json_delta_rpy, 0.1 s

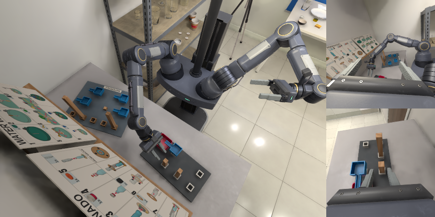R 601 128 144, 8 67 -73, 99 -12 0, 38. L 233 350 474, 44 -89 -7, -84 -39 -39, 110. Base. Camera 823 249 1021, -45 -26 -86, -56 83 4

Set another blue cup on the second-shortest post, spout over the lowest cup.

{"right": {"position": {"x": -7.8, "y": -18.8, "z": 8.6}, "rotation": {"roll": -0.3, "pitch": 0.1, "yaw": 0.6}, "grip": 0.69}}
